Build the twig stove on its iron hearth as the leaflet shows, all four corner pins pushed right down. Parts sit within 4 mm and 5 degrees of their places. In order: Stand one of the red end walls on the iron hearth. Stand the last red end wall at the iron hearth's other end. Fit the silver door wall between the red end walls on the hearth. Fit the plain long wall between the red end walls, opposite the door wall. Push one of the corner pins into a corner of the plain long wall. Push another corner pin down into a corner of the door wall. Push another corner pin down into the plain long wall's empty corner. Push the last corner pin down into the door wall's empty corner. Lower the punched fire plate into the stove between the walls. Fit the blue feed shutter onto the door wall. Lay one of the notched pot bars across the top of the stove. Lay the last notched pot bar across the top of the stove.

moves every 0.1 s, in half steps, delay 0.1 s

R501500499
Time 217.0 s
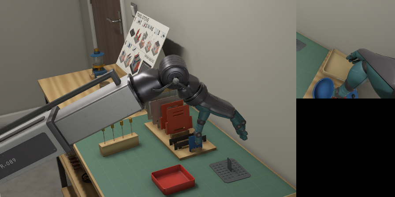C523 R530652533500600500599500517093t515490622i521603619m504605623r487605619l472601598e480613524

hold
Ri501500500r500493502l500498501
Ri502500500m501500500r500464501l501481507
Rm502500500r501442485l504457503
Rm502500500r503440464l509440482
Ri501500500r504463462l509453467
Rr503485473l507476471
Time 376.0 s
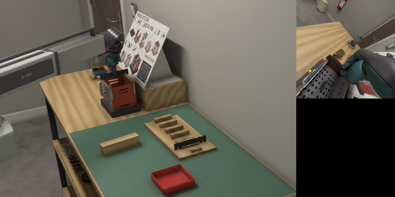C523 R440698800514599504457502590000t516541622i524554621m508552623r492529564l483531556e433647754

hold
hold
R503498500499498501500
R503500500497496503500
R501500499497496503500
R501500499499496501500
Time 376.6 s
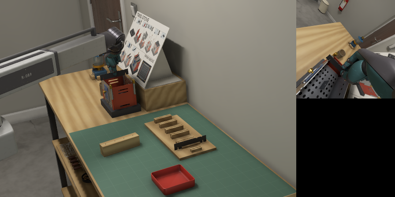C523 R440698800513599503456503590000t516541622i524554621m508552623r492529564l483531556e434647755

hold
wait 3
R501500501
R501502501
R501508499i499495499m497488494
R501512499
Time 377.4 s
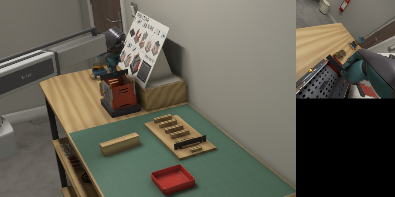C523 R440699800513599503454503589000t516541622i524554621m508552623r492529564l483531556e434647755

R501516499
R501520499
R501520499
R501514499
R501506499
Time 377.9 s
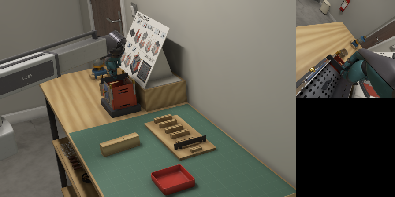C523 R440704800513599503454503589000t517541622i524554621m508552623r492529564l483531556e434652755

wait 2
Rt501516493i499496499m497489494r500500499
Rt500506498i500499500m499497499
R501498499t500499500i500501500m500501500r499500500
Rr499500500
Ri500501500m500501499r500501500
Rt500500499r500500499
R503498500t500497500i500503501m500503500r500500501l500500501
R503496500t499493500i499506502m500508500r500500503l500499504
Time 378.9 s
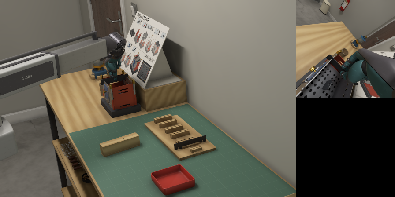C523 R440704800513599503454503589002t517539622i525556622m509555623r492529564l483531556e434652755

R501484499t499490500i499508502m499510500r500501506l500500508
R501472499t499491500i499509501m499510500l500500505
R506454494t499495500i500506500m498506500l500501508
R511442483500500503500i500503500r500501503l500501505
R524456462r500501503l500502504
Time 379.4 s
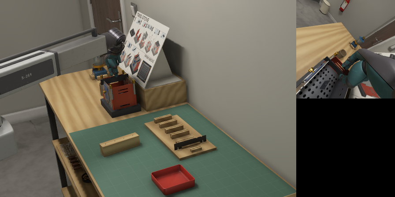C523 R440696799513599503454503589024t515528622i524567623m507567623r492530571l482531565e435644754

R538482439r499501503l500501502
R555500416500502500500r499501503l500501502
R563508402
R566510397500502500500r500500502
R566510397500502500500l501500501
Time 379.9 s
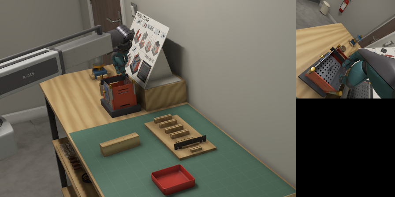C523 R453693779512599503455502589025t515528622i524567623m507567623r491532576l481533568e447643733

R566512394500502500500r500500501
R566514394r500500501
R566512397499502501500l500500501
R568512398
R566512397500502500500l500500501
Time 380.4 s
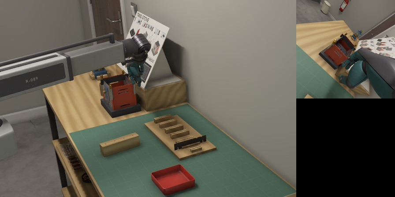C523 R470696752512599504457501590025t515528622i524567623m507567623r491531578l482532569e459646712

R566512397
R566512397500502500500
R566512397
R566512397497502500500
R566512397497502500500
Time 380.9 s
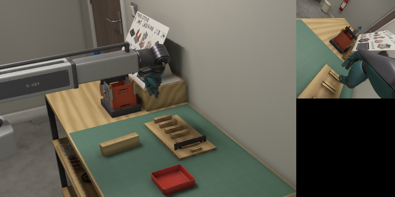C523 R490700721511599505458500591025t515528622i524567623m507567623r491531578l482532570e477649682

R566512397500502500500
R565512398500502500500
R565512398
R565518401499502501500
R561536408500504500500
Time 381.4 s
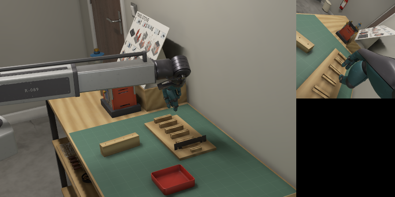C523 R508703692511599505460500592025t515528622i524567623m507567623r491531578l482532570e494653658

R552556419
R537572443
R521576470
R508560489
R501538496
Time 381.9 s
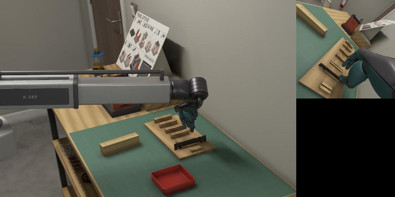C523 R518720676511599505461499592025t515528622i524567623m507567623r491531578l482532570e502668646

R500516500
hold
hold
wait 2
R500500503
R499500504
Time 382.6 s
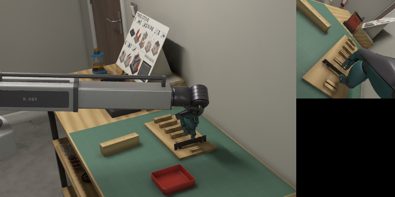C523 R518724675511599505461500592025t515528622i524567623m507567623r491531578l482532570e502670646

hold
hold
hold
R500508500t500504500i500496500m500496500
R499516501t500504499i500497500m500498500r500500499
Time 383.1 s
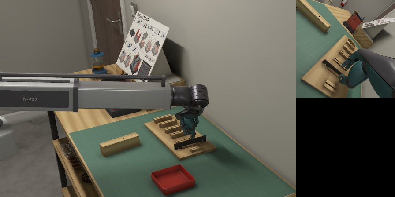C523 R518724676511599505461500592025t515528622i524567623m507567623r491531578l482532570e502670646

R500524503t501511497i499494499m499495498r500499497l501500499
R500532503t500502500i500498500m500498500r500500499l501500501
R501528501t500504499i500496499m500497499l501500500
R501518501t499497501i501501500m500501501r500500501l500500502
Rt500502500i500499500m500499500l500500501
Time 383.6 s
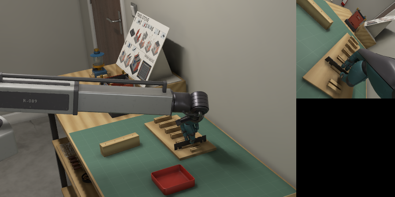C523 R518731676511599505461500592012t515535621i523561622m506562622r491531578l482532570e502676646

Rt501508497i499496499m500496498r500499496l501500498
Rt500500501i500501500m500499500r500500499l500501500
Rt500496501m500501501
Rt499496502i501503501
Rt500502501i500498500m500497501
